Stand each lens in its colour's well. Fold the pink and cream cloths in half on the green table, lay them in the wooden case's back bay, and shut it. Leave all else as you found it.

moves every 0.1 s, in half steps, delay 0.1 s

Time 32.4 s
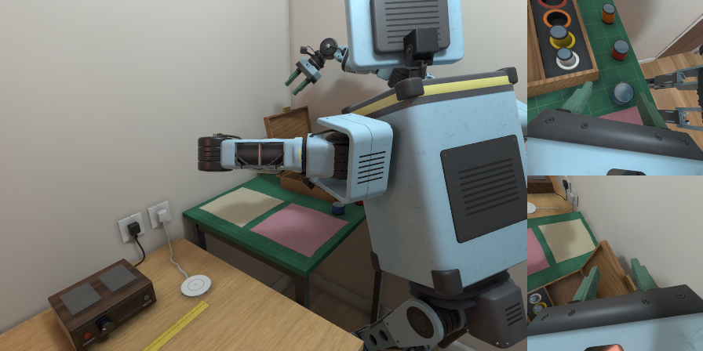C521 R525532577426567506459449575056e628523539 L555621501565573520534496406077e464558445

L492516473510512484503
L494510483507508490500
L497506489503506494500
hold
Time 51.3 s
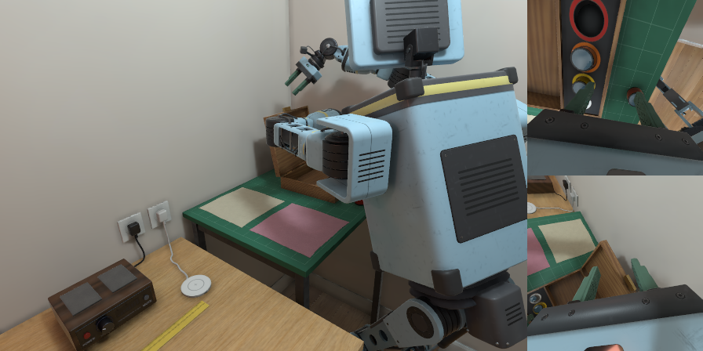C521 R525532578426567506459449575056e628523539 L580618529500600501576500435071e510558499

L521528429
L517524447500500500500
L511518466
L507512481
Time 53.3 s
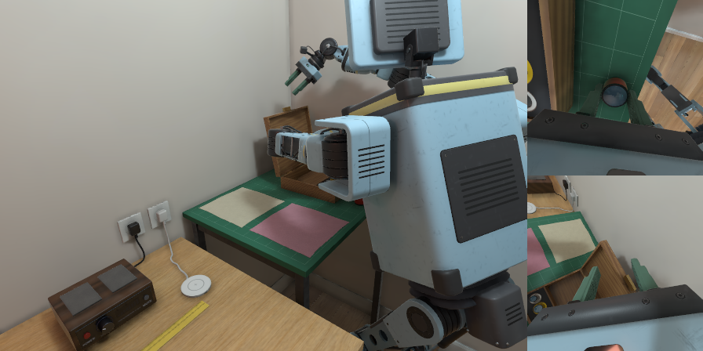C521 R525532578426567506459449575056e628523539 L586634514500600500576500435043e511568499

hold
L500498500
L500492500
L500480500
L500464500
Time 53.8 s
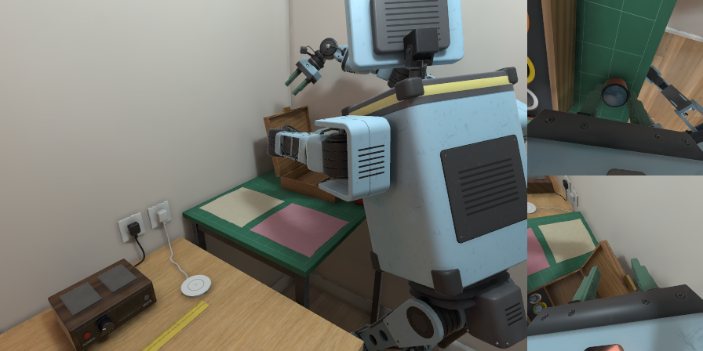C521 R525532578426567506459449575056e628523539 L585632513500600500576500435043e511567499

L500450500e497466503
L500440506e500458503
L499436516
L499444535
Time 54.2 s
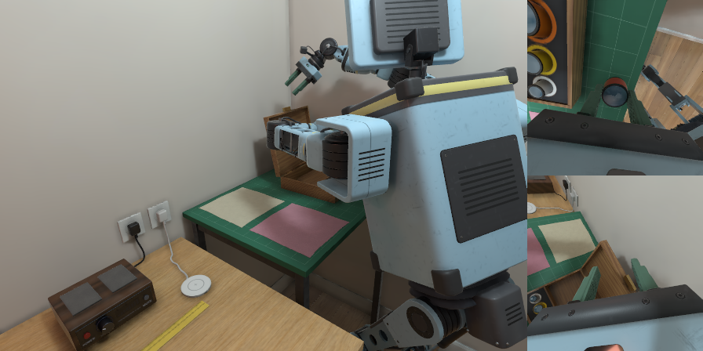C521 R525531577426567506459449575056e628523539 L585621515500600501576500435043e510561499

L498458554
L497474575
L496486591
L497492598500500500500
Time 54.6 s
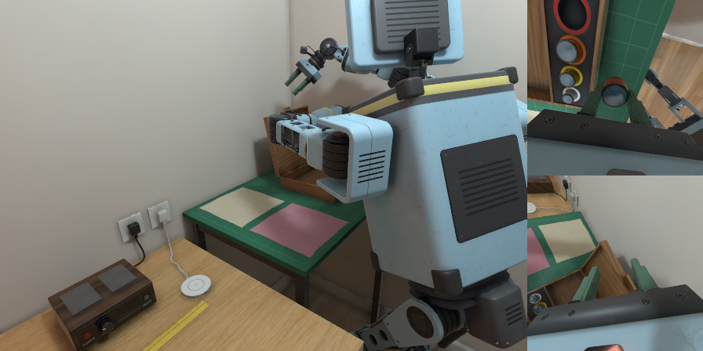C521 R525532578426567506459449575056e628523539 L585613528500600500576500435043e512556500

L497494600
L497496598
L497500592
L497508575
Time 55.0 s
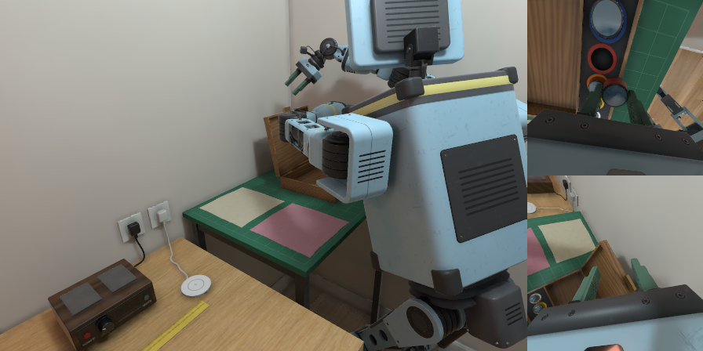C521 R525532578426567506459449575056e628523539 L584612549500600499576499435043e521556503

L497516555
L499520533
L500522517
L500518506
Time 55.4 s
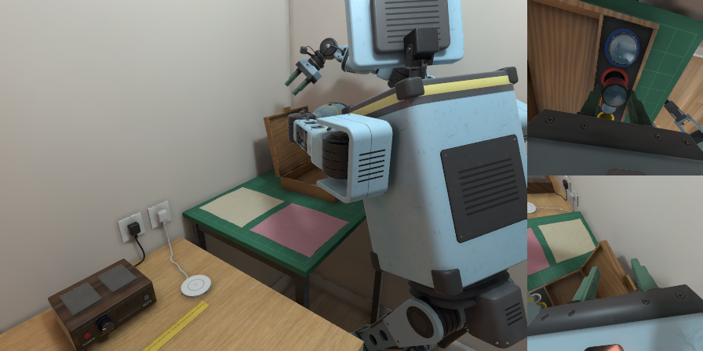C521 R525532578426567506459449575056e628523539 L583616560500600500576500435043e530558505

L499512501
L500506500
hold
hold
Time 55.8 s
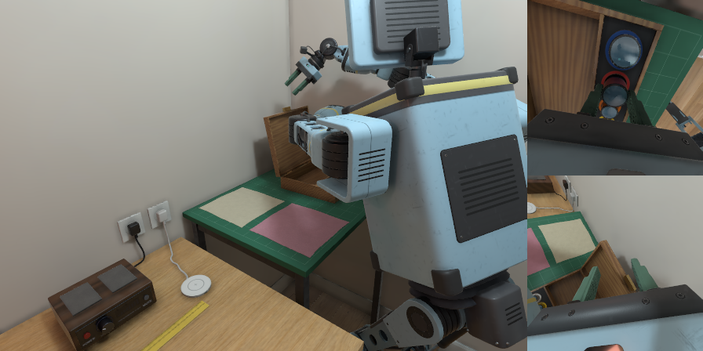C521 R525532578426567506459449575056e628523539 L583618560500600500576500435043e530559505

hold
L500504500
L501510499
L501512499
L500510500
L500508500
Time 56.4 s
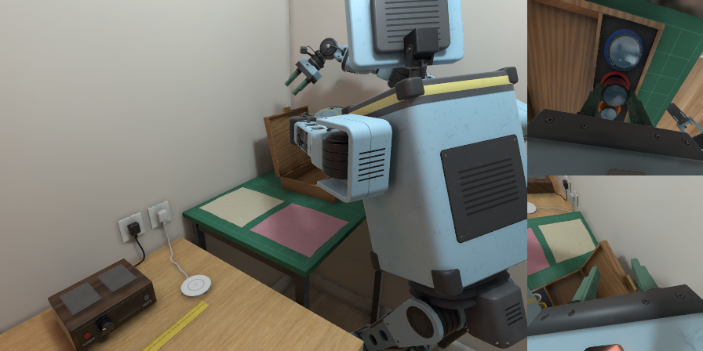C521 R525532578426567506459449575056e628523539 L583619560500600500576500435043e530560505

L500508500
L500508500
L500508500
L500508500
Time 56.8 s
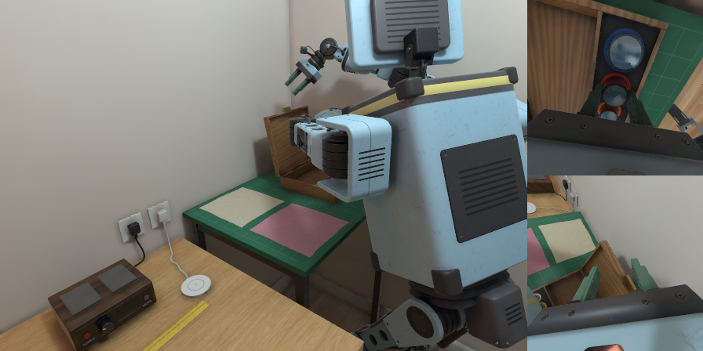C521 R525532578426567506459449575056e628523539 L583622560500600500576500435043e530561505

L500510500
L500510500
L500508500
L500508500
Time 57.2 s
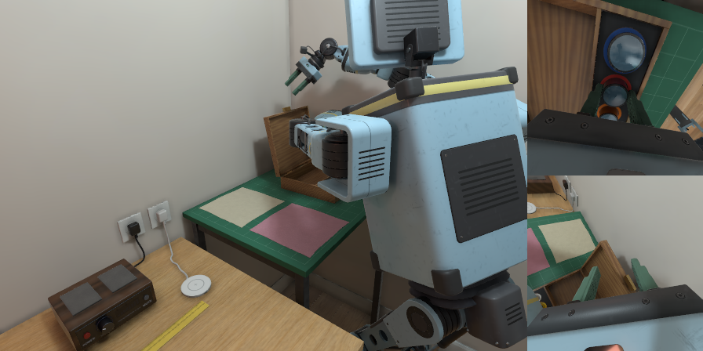C521 R525532578426567506459449575056e628523539 L583623560500600500576500435043e530562505

L501508499
L500500500
hold
hold
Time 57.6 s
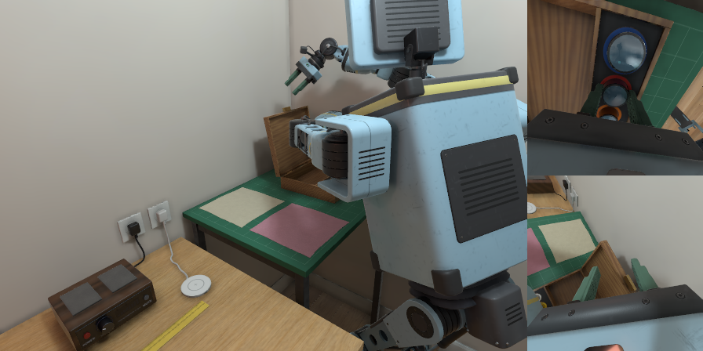C521 R525532577426567506459449575056e628523539 L583624560500600500576500435043e530562505

hold
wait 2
L500500500500500500513
hold
hold
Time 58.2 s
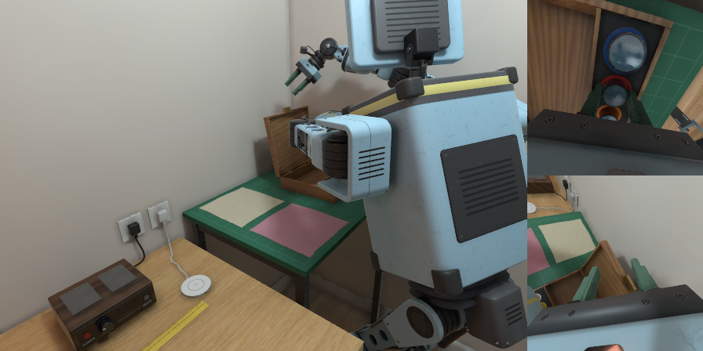C521 R525532578426567506459449575056e628523539 L583624560500600500576500435047e530562505

hold
hold
L501492499
L501484499
L497468497
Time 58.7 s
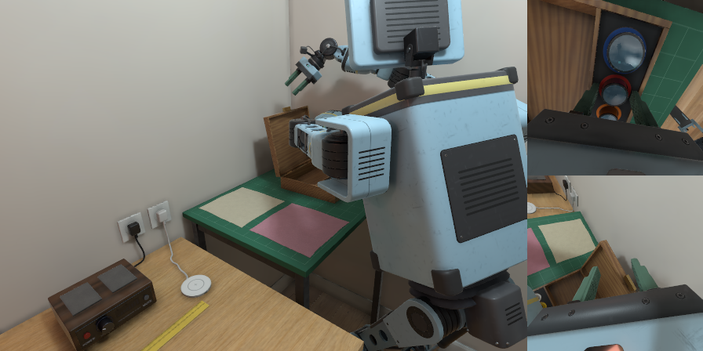C521 R525532578426567506459449575056e628523539 L583622560500600500576500435056e530561505

L491454492
L486448486
L481452479
L481464476
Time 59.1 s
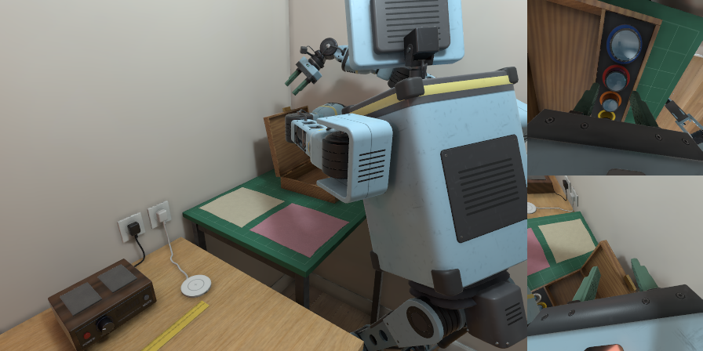C521 R525532578426567506459449575056e628523539 L581613557500600500576500435056e527557505

L484478482
L490492490
L496498496
hold
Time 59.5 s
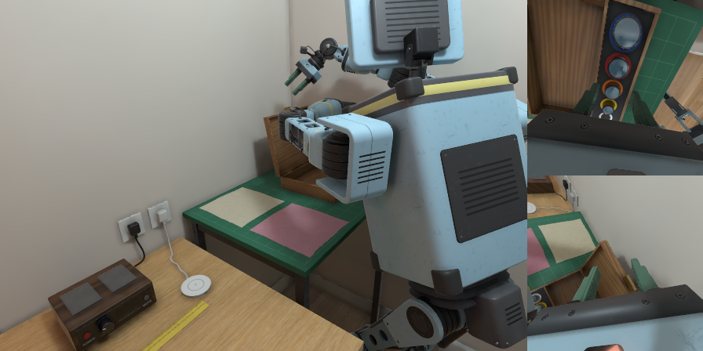C521 R525532578426567506459449575056e628523539 L578609554500600500576500435056e521554503

hold
hold
B500500506
B500500517
B500500531
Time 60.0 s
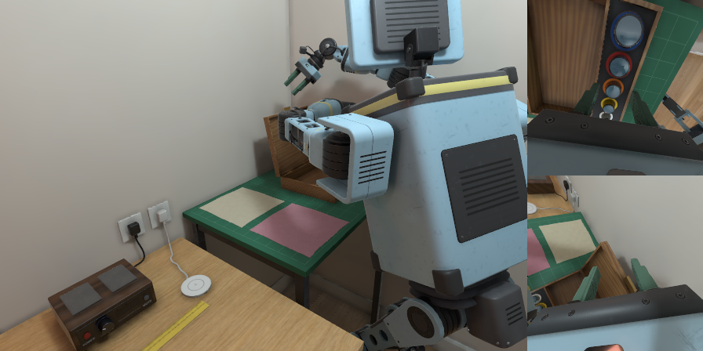C521 R524532577426567505458449575056e627523539 L577609554500600500577500436056e521554503

B500500544
B500500556
B500500564
B500500570
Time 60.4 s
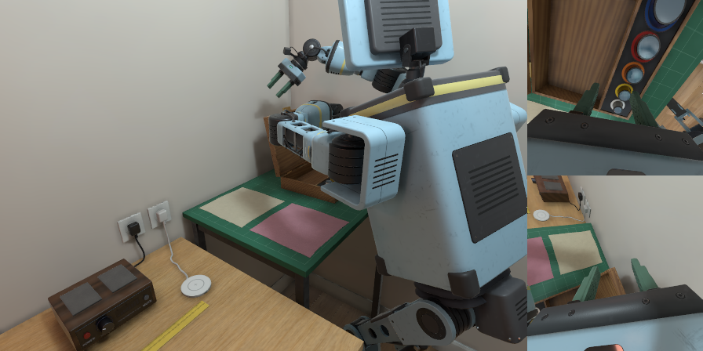C521 R504532563426567494447449568056e614523540 L560609548500600500585500448056e513554491

B500500572
B500500572
B500500569
B500500563
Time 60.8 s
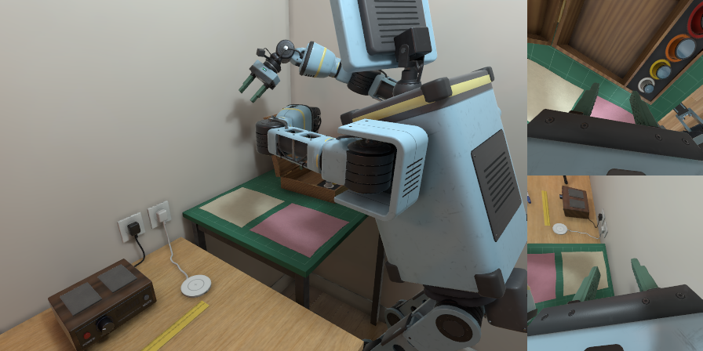C521 R478532537430568478434449555056e590523539 L536609535500600500595500467056e502554469

B500500554
B500500543
B500500530
B500500516
